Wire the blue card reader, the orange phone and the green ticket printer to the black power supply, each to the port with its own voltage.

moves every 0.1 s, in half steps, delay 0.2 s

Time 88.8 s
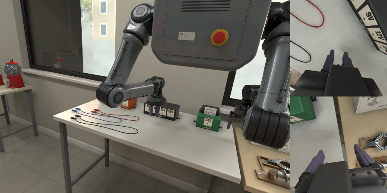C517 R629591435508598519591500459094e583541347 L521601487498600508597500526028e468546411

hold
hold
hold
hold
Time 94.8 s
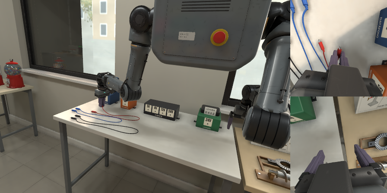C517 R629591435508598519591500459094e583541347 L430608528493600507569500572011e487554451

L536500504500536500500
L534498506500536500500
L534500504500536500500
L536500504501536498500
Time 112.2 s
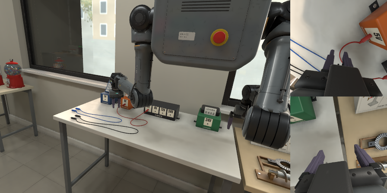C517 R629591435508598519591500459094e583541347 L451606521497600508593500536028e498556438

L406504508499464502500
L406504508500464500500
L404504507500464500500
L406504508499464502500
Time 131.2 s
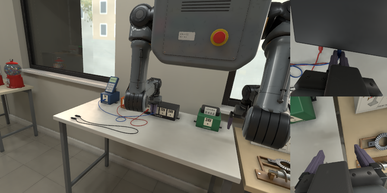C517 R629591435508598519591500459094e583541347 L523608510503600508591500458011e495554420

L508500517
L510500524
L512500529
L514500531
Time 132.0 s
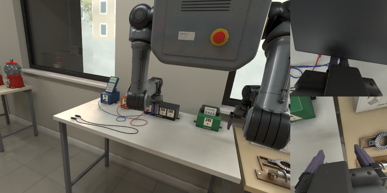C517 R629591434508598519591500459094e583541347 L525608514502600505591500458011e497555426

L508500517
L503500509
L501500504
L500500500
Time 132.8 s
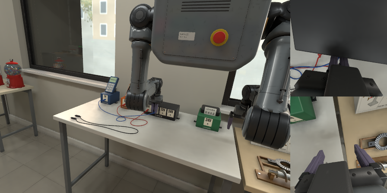C517 R629591435508598519591500459094e583541347 L525608514503600507591500458011e496555423

hold
hold
L499498498
hold
hold
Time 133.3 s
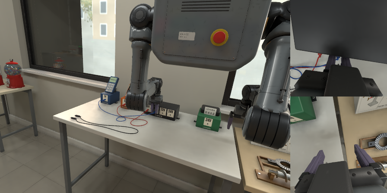C517 R629591435508598519591500459094e583541347 L525607513503600507591500458028e496555423

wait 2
L496486493
L488472486500498500500
L460476488500488500500
L433488495500478500500
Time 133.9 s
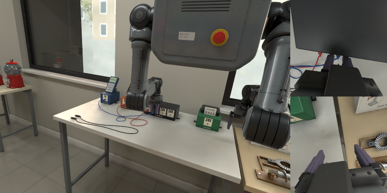C517 R629591435508598519591500459094e583541347 L524605512503600507591500459028e496555421

L413498499500470500500
L406502501500466500500
L403506503500464500500
L401506504502464501500
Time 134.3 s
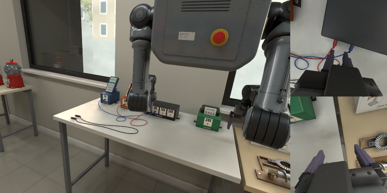C517 R629591435508598519591500459094e583541347 L508603511502600508597500476028e500554416

L401504504501464502500
L402504500499464502500
L401504498499464502500
L404504494500466500500
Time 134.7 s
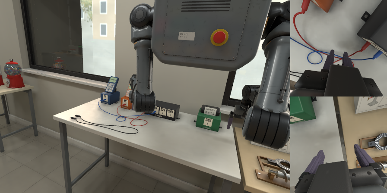C517 R629591435508598519591500459094e583541347 L486604511500600509600500504028e504554418

L405504491500466500500
L406506487499464502500
L405504482499464502500
L404504480499464502500
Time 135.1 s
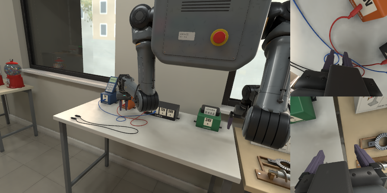C517 R629591435508598519591500459094e583541347 L465605509498600508595499530028e506555424

L406504478499464502500
L407504475500464500500
L409504471500464500500
L409504471499466502500
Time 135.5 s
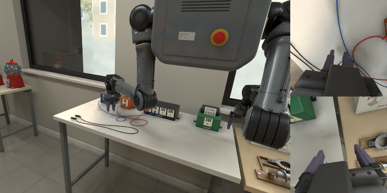C517 R629591435508598519591500459094e583541347 L444606504496600507583500555028e503556431

L409506469499466502500
L410504467499464502500
L410504467499464502500
L408504466500464500500
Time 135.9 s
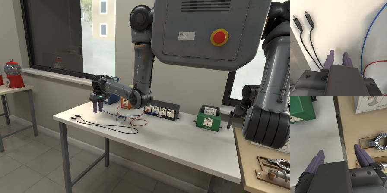C517 R629591435508598519591500459094e583541347 L424608497494600505565500576028e496556438

L412504468500466500500
L419504470499468502500
L437502475499474502500
L455502483500482500500
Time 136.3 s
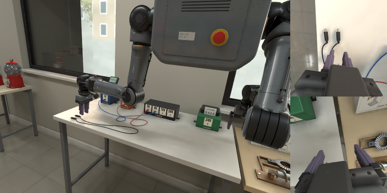C517 R629591435508598519591500459094e583541347 L404608490493600503543500590028e485555443

L472502490500490500500
L485500495499494502500
L494500498
L498500499
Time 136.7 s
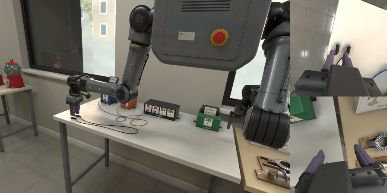C517 R629591435508598519591500459094e583541347 L395609487492600503531500595028e480554445

hold
hold
L500516500
L501532498500498500500
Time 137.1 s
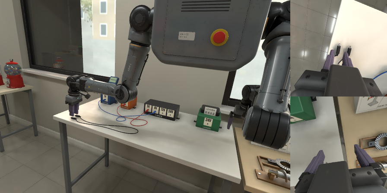C517 R629591435508598519591500459094e583541347 L394609486492600502531500595028e480554445

L501534498
L500526500
L498514499
hold
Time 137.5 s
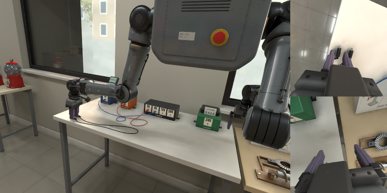C517 R629591435508598519591500459094e583541347 L394615486492600502530500595028e480554446

L500500500
L500500500502500501472
hold
hold
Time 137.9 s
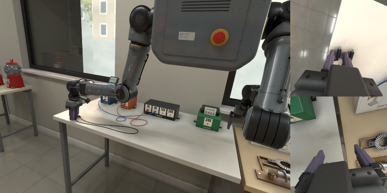C517 R629591435508598519591500459094e583541347 L394616486492600503530500596028e480554447

hold
hold
hold
hold
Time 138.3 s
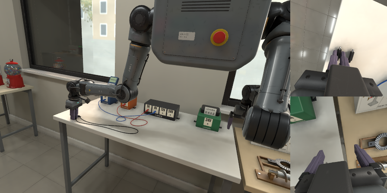C517 R629591435508598519591500459094e583541347 L394616486491600503530500596011e481554447

hold
L506480502500506500500
L515462506500512500500
L541464516498518499500
L569474527499526498500
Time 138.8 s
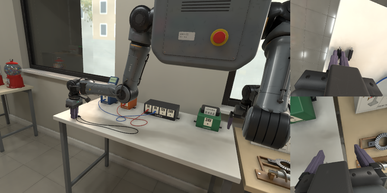C517 R629591435508598519591500459094e583541347 L396612487491600503534500594011e482554445

L589486537501530498500
L598496542500530500500
L601500545500532500500
L598500544501532498500
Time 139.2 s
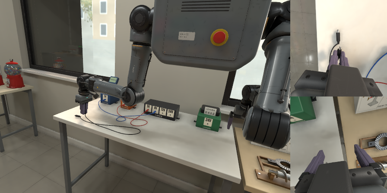C517 R629591435508598519591500459094e583541347 L414608495492600504553500585011e492556440

L598498544501530498500
L600498542500530500500
L601500538500532500500
L602500535501532498500
